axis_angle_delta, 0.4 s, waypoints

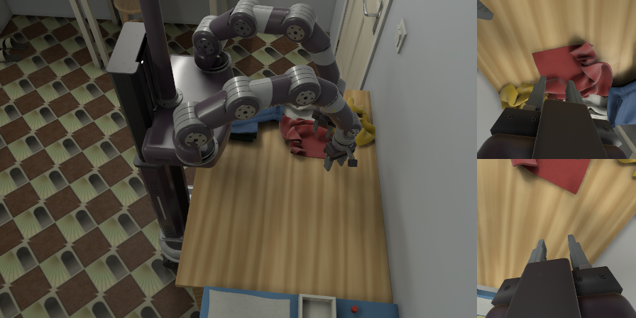R 516 -56 910, -4 -1 -100, 87 50 -3, 45. L 478 91 909, -3 1 -100, -91 41 3, 41. Base. Camera 267 -903 2140, -6 56 -83, 100 10 -1

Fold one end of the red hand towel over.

right position: 0.4 -1.5 -0.1; rotation: 0.03 -0.04 1.00 25.1
left position: -2.6 -1.2 -0.3; rotation: -0.03 -0.05 -1.00 27.2; gripper: 4.2
base: 0.0 0.0 0.0
